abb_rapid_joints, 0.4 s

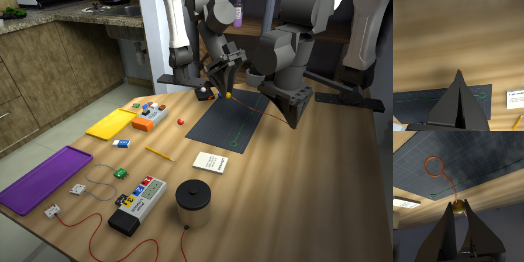R joints 46 -13 130 27 82 -13, 268 -60 82, 30 52 -80, -88 48 -1, 19. L joints 34 19 92 70 86 -83, 366 132 77, -5 -6 -100, 89 -45 -2, 0. Camera 864 91 411, -73 -31 -60, -36 93 -4
T_ROB_R: MoveAbsJ [46.3,-12.6,129.6,26.8,81.6,-12.6], vmax, fine, tool0;
T_ROB_R: g_MoveTo 19.2;
T_ROB_L: MoveAbsJ [33.8,18.7,92.1,69.8,85.7,-83.1], vmax, fine, tool0;
T_ROB_L: g_MoveTo 0.0;

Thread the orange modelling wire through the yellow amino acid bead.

T_ROB_R: MoveAbsJ [46.3,-12.6,129.6,27.1,81.6,-12.6], vmax, fine, tool0;
T_ROB_R: g_MoveTo 18.0;
T_ROB_L: MoveAbsJ [33.7,18.7,92.1,69.8,86.0,-83.1], vmax, fine, tool0;
